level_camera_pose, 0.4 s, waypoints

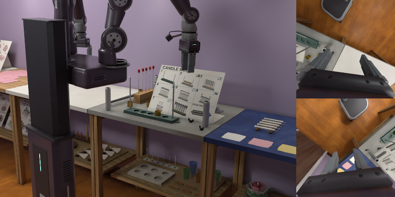R 172 279 1523, -1 100 0, -35 0 94, 47. L -380 333 2069, 0 100 -1, -94 0 34, 94. Base. Camera 649, 0 26 97, 100 -1 0
R543570631499600500465500594047 L405583767500600499406500534094 B500500500

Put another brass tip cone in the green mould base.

B484575355
